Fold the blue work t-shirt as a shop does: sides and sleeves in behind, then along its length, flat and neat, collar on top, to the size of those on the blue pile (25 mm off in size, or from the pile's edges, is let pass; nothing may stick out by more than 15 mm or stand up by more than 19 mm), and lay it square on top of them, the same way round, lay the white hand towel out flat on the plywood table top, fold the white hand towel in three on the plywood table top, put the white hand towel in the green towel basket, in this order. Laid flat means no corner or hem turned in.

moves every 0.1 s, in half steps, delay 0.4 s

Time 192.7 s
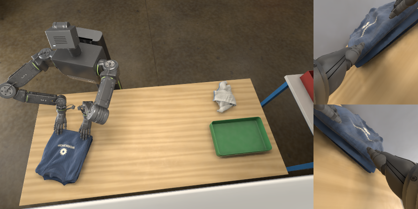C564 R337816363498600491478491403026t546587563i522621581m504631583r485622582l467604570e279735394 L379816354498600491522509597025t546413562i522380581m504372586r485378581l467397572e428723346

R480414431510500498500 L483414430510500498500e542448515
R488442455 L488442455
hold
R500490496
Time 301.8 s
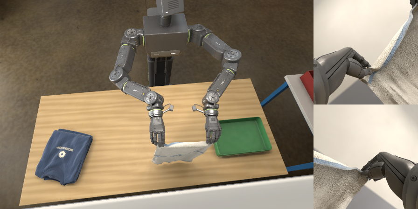C564 R511695294507566425506425435000t513538604i518545606m504546607r489538602l476540592e457711394 L566708299496565424504576565001t513471605i518458606m502458607r488459604l477461592e608698413

hold
hold
hold
hold
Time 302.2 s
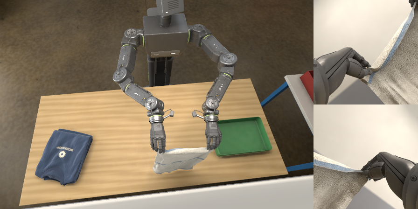C564 R511696290507565424506424436000t513538604i518545606m504546607r489538602l476540592e460710394 L566709295496564423503577564001t513471605i518458606m502458607r488459604l477461592e605700411

hold
hold
hold
hold
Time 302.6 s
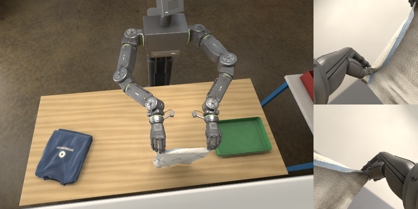C564 R511696290507565424506424436000t513538604i518545606m504546607r489538602l476540592e461710394 L566709295496564423503577564001t513471605i518458606m502458607r488459604l477461592e605700411

hold
hold
hold
hold
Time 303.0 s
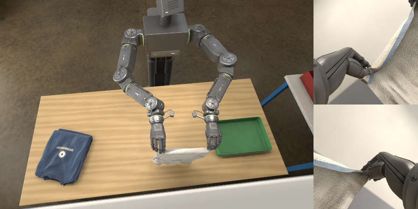C564 R511696290507565424506424436000t513538604i518545606m504546607r489538602l476540592e461710394 L566709295496564423503577564001t513471605i518458606m502458607r488459604l477461592e605700411

hold
hold
hold
hold
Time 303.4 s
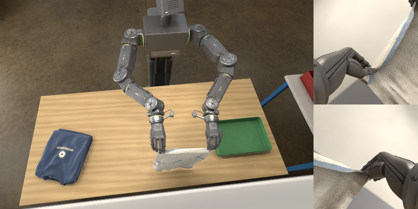C564 R511696290507565424506424436000t513538604i518545606m504546607r489538602l476540592e461710394 L566709295496564423503577564001t513471605i518458606m502458607r488459604l477461592e605700411

hold
hold
hold
hold
